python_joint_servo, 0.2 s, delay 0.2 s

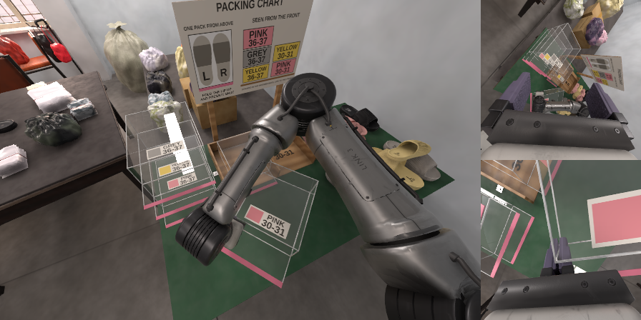R joints 103 21 -109 132 86 -99 -7, 360 -110 184, 21 -41 -89, -90 -44 -1, 2. L joints 129 38 -76 86 104 -91 86, 505 168 655, 55 -33 -76, 30 -77 56, 94. Torso joints 258. Base. Head -36 52. Camera 221 -44 657, 50 -36 -79, -59 -81 0
right.servo_j([1.796, 0.366, -1.906, 2.299, 1.496, -1.722, -0.120])
right.gripper.move(0.002)
left.servo_j([2.258, 0.662, -1.325, 1.505, 1.821, -1.594, 1.500])
left.gripper.move(0.094)
torso.move(0.258)
base.move(0.000, 0.000, 0.000)
head.move(-0.628, 0.906)

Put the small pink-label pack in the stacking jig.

right.servo_j([1.887, 0.697, -1.998, 2.408, 1.267, -1.635, -0.654])
right.gripper.move(0.000)
left.servo_j([2.255, 0.666, -1.326, 1.516, 1.820, -1.590, 1.504])
torso.move(0.261)
head.move(-0.628, 0.909)
